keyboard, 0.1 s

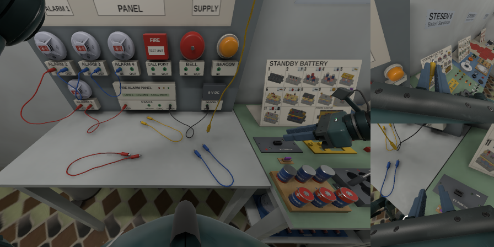R 338 293 293, -50 71 50, 72 1 70, 28. L 181 -107 398, 72 35 60, 64 0 -77, 11. Base. Head 0 40. Camera 413, 0 64 77, 100 0 0

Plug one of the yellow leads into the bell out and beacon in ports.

L> x11
